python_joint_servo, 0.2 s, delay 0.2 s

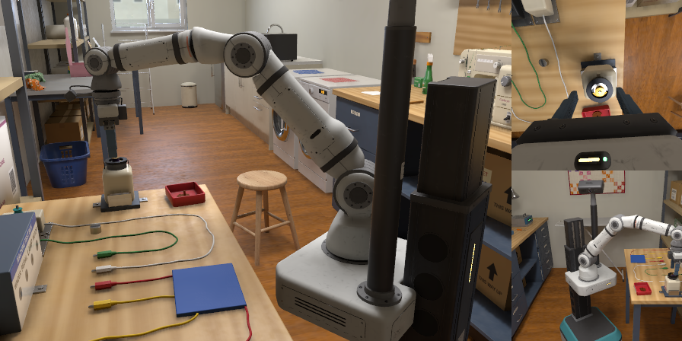R joints -27 36 63 1 82 -30, 624 287 155, -1 0 -100, 83 -55 -1, 72. Torso joints 376. Base. Camera -424 946 474, 62 -73 -31, -76 -64 -1
arm.servo_j([-0.468, 0.623, 1.104, 0.009, 1.426, -0.515])
arm.gripper.move(0.072)
torso.move(0.376)
base.move(0.000, 0.000, 0.000)

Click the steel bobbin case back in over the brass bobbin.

arm.servo_j([-0.618, 0.588, 1.131, 0.010, 1.433, -0.366])
arm.gripper.move(0.041)
